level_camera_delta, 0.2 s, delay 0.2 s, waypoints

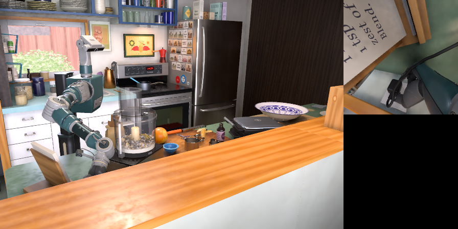R -313 538 829, -16 -1 -99, -2 100 -1, 20, tips 17 22 124, 15 71 125, 6 45 62, -10 43 56, -22 42 51. Base. Camera 612, 0 27 96, 100 -1 0

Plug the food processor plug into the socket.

R498499497500499500486t501531490i506468488m500500500r499500500l501499500 B500500500
